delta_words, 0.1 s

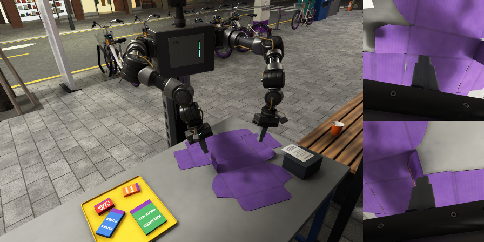R 67 635 829, 29 96 -1, -94 28 -21, 0. L 333 636 897, -24 96 -15, -93 -27 -23, 0. Base. Camera 747, -3 50 87, 100 7 0

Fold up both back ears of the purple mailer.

R right 27 up 3 away 21 tipaway 4 cw 14 tipleft 1 open 40 L right 22 down 2 away 9 tipaway 1 tipright 2 open 1 B500500500
